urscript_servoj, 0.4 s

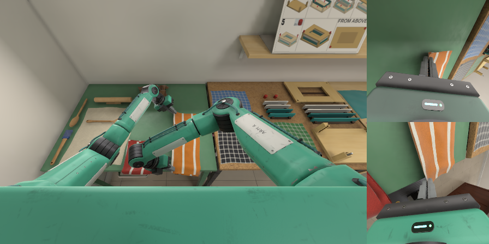R joints 66 -11 -116 88 77 -103 109, 329 58 813, -1 -57 -82, 0 -82 57, 3. L joints 40 10 -33 61 60 -79 20, 685 60 811, 0 -57 -82, 0 -82 57, 3. Torso joints 726. Base. Head 0 55. Camera 128 2 1506, 57 0 -82, 0 -100 0
servoj([1.1544, -0.1918, -2.0253, 1.5405, 1.3418, -1.7931, 1.8952]) # right
rq_move(249) # right
servoj([0.6941, 0.1798, -0.5803, 1.0563, 1.0537, -1.3751, 0.3444]) # left
rq_move(249) # left
set_torso([0.726])
set_base([0.000, 0.000, 0.0000])
set_head([0.0002, 0.9610])

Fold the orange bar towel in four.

servoj([1.1513, -0.1973, -2.0267, 1.5322, 1.3417, -1.7951, 1.8926]) # right
rq_move(246) # right
servoj([0.6940, 0.1814, -0.5778, 1.0518, 1.0571, -1.3751, 0.3383]) # left
rq_move(246) # left
set_base([0.000, 0.000, -0.0002])
